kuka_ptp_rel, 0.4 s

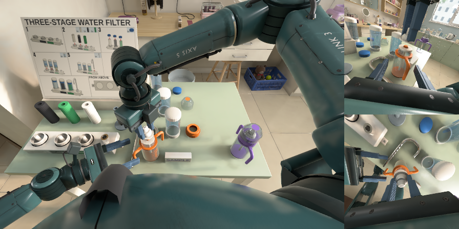R joints 102 20 -105 111 -82 77 53, 367 -33 147, -2 -2 -100, 58 -82 1, 30. L joints 27 54 -67 115 143 -19 80, 353 28 78, 21 -96 -17, -98 -22 1, 69. Torso joints 413. Base. Head -19 50. Camera 103 -25 517, 61 -21 -76, -32 -95 0

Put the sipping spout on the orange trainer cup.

R: PTP_REL {A1 -0.51, A2 -0.20, A3 -0.40, A4 0.15, A5 -0.68, A6 -0.44, A7 0.42}
R: GRIP(24.2)
